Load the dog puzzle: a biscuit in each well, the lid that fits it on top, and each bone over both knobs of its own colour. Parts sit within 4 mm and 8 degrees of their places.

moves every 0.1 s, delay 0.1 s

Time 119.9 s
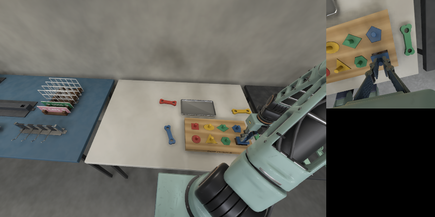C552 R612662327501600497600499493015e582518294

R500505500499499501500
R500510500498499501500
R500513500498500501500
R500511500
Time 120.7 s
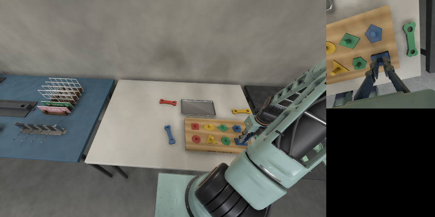C552 R612667328499600494600501493015e585522297

R501491500
R500487500
R499489500
R500494500
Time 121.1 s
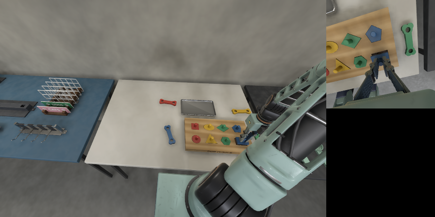C552 R612663327499600495600500493015e583519295

hold
hold
R501505501
R501510501500501500500
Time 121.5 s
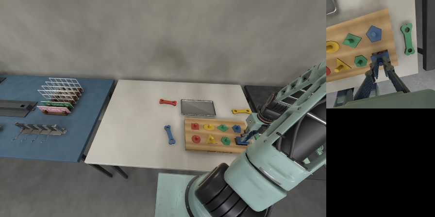C552 R612663328499600494600501493015e583519295

R501514500
R500513500
R500508500
hold
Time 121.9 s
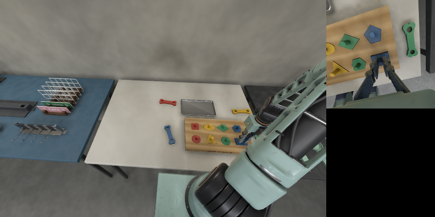C552 R612668328499600494600501492015e585522297

hold
R500500499
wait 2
R500494499
R500488499
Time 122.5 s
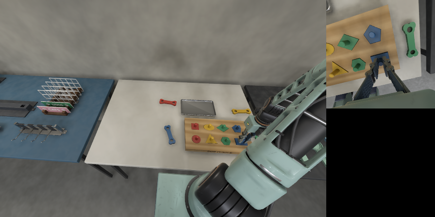C552 R612668328499600495600501492015e585522297

R500486500
R500489501
hold
R500498500
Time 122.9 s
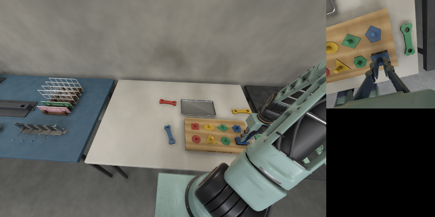C552 R612663327499600495600500492015e583519294

hold
hold
R500504501500500499500
R500508501501500499500
R500510501
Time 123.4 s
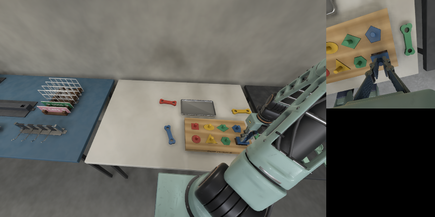C552 R612664328500600495600500492015e583520295

R501510500
R501510500
R500510500
hold
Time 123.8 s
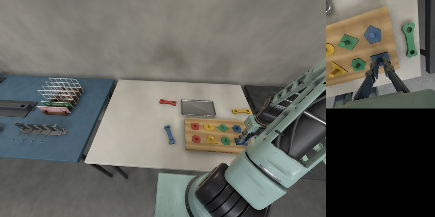C552 R612669328500600495600500492015e585522297

R500502500
hold
hold
R500500500500500500513
hold
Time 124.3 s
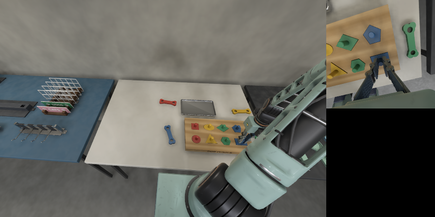C552 R612669328500600495600500492016e585523298

hold
hold
hold
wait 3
R500489500
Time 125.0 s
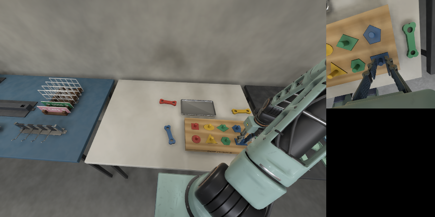C552 R612669328500600495600500492028e585523298

R500477501500501500500
R502472506500506499500
R505475513500512499518
R509482522500516500500
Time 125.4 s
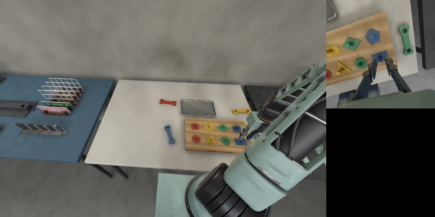C552 R613659330501600496599499484029e580517295

R511490527501519500500e502506508
R512497529501519500500
R513499529501519500500
R512500530500519499500
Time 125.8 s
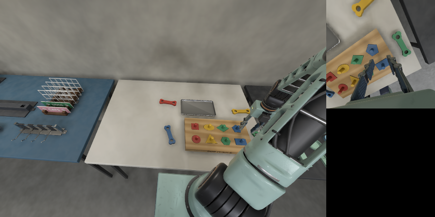C552 R618656342499600496590499457046e581521299

R512501529500519499500
R512502530501519499500
R513503528501519499500
R512504529501519499500
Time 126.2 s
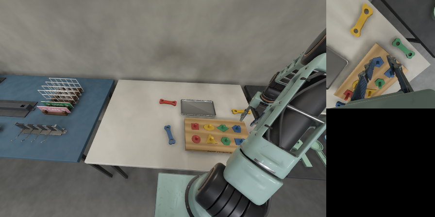C552 R623656354499600497577499436046e582526306

R512505530501519499500
R512505529501519499500
R512505529501519499500
R512506529502519499500
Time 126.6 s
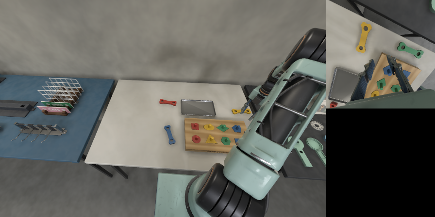C552 R629659368499600497552498415046e583537316

R512508529502519499500
R512509528501519499500
R511510527501519499500
R511512526501518499500
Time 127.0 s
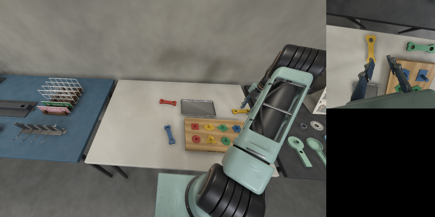C552 R634662380499600499525499403046e584549323

R510514525501518499500
R507514518501515499500
R504513510501510499500
R502507504501505499500
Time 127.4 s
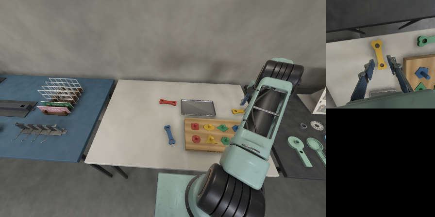C552 R637668388500600499504499400046e585562327

R501503501
hold
hold
R502512499500500500488
